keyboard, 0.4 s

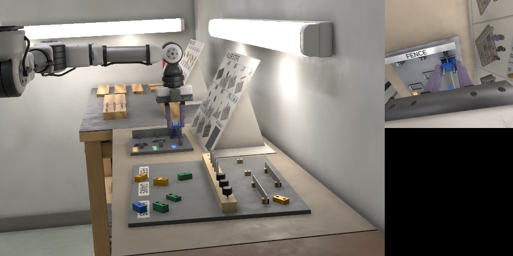R -69 346 1705, 1 100 0, 99 -1 14, 31. Base. Camera 404, -1 21 98, 100 5 0

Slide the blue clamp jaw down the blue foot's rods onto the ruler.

> r5 z15
